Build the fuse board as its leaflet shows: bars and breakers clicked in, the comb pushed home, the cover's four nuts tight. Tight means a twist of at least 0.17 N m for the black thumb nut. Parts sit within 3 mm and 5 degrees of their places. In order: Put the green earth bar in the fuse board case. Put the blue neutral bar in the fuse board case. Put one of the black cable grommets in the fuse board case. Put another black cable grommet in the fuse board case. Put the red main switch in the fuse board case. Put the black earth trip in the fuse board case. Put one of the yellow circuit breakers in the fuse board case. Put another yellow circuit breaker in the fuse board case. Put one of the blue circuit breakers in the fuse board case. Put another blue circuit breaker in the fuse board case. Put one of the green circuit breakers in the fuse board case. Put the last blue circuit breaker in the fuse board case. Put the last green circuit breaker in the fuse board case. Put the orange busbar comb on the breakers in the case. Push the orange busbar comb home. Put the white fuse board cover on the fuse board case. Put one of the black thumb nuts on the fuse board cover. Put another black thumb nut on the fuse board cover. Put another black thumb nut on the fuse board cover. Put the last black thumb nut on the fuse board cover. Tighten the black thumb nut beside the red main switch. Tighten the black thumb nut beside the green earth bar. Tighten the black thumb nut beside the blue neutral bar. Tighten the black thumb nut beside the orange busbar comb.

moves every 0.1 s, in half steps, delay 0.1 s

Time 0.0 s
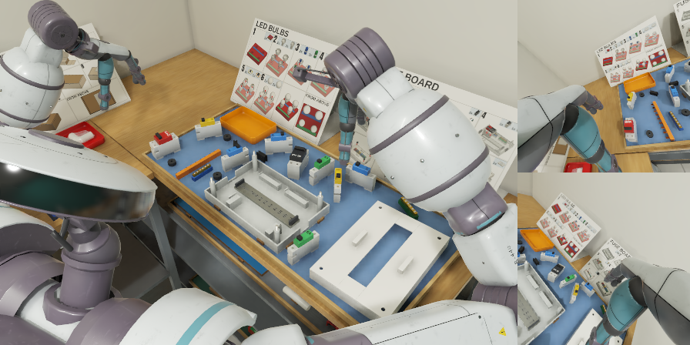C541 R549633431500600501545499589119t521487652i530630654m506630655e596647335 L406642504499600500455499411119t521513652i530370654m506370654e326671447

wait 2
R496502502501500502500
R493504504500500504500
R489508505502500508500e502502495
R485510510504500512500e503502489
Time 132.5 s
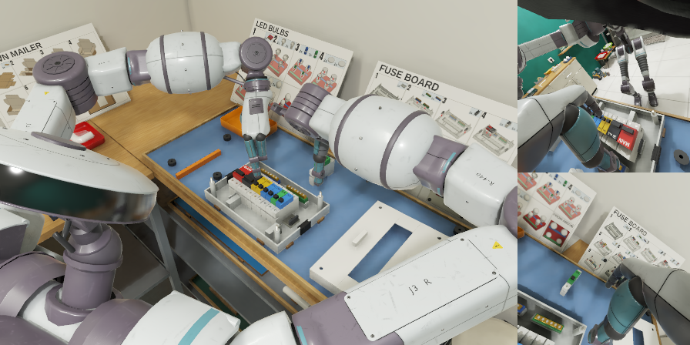C541 R542670456500600499575501566064t521501653i521615655m509555593e589610348 L491672470499600500477500597060t522498653i521388655m509446592e381615468

R487518601 L449468576501424497500e393484485
R490520582502502499500 L450470573501424497500e401488483
R494520550 L454478564499432498500e414490481
R498516526 L463486555501444497500e432486481
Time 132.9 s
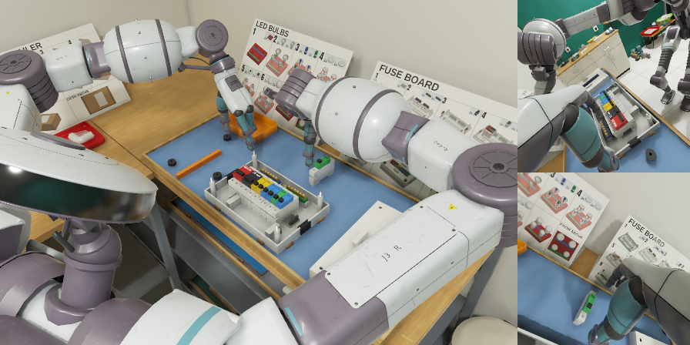C541 R540674475500600499576501565064t521501653i521615655m509555593e583611361 L481666484499600500433500575060t522498653i521388655m509446592e365613466

R500510509 L477500534502464499500e455496487
L489502517502482499500
L496506506
L497504504500498500500
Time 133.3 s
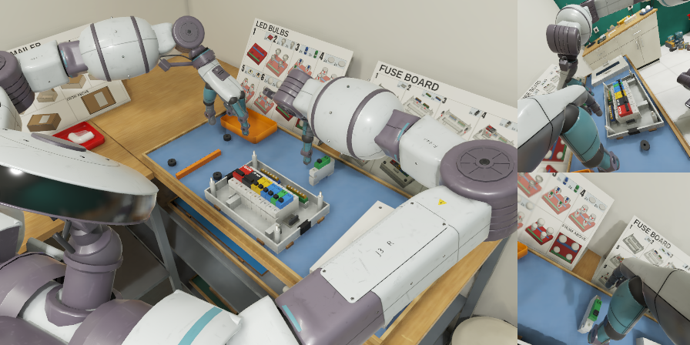C541 R539676478501600500576500565064t521501653i521615655m509555593e582612364 L475665492500600500415500552060t522498653i521388655m509446592e354611463

hold
hold
R500506500
R500514500
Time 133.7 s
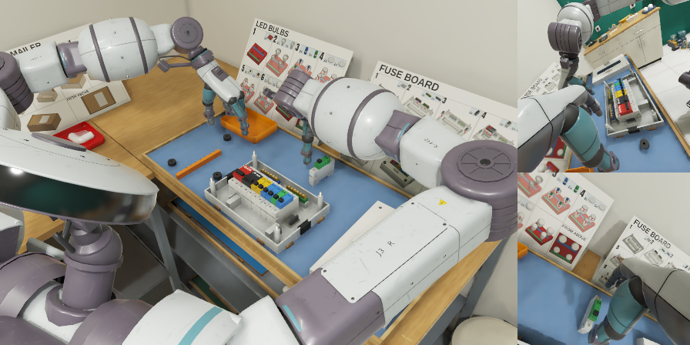C541 R539676478501600500576500565064t521501653i521615655m509555593e582612364 L475666493500600500414500551060t522498653i521388655m509446592e354611463

R499528498502502499500
R499538498
R499544498e500514504
R500542500t500501500i500498500
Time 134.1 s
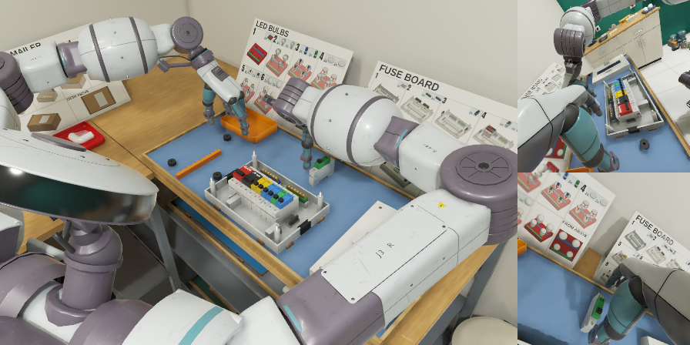C541 R539682478501600501577499564064t521501653i521615655m509555593e582616365 L475666492500600500414500551060t522498653i521388655m509446592e354611463

R500534500t500505500i500495500
R499526498t500508500i500492500
R500510500t500510500i500490500
Rt500509500i500495500
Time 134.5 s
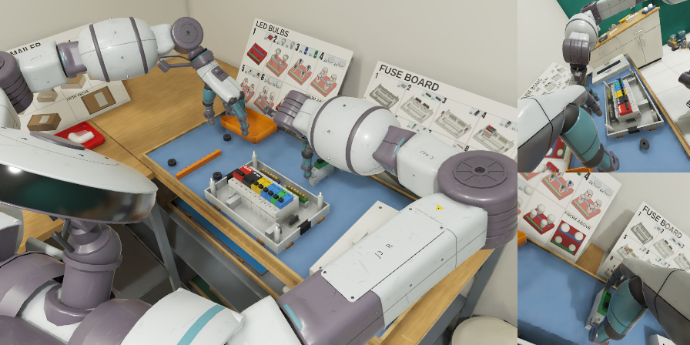C541 R539689478501600501577499564054t522507653i521609655m509555593e582618365 L475666492500600500414500551060t522498653i521388655m509446592e354611463

R500500500t500499500i500499500
Rt500507500i501490500m500500498
Rt501517500i502481500m500499496
Rt501524498i503475498
Rm500500496
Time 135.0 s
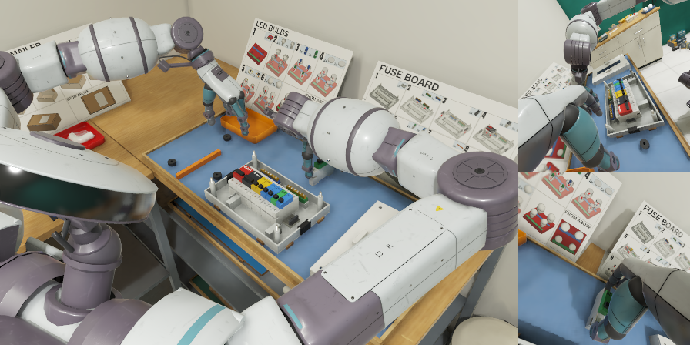C541 R539689478501600501577499564051t522509653i521606655m509554591e582618365 L475666492500600500414500551060t522498653i521388655m509446592e354611463

Rt501526498i502475498m500500496
Rt501525498m500500496
R500490500m500500496
R500478500
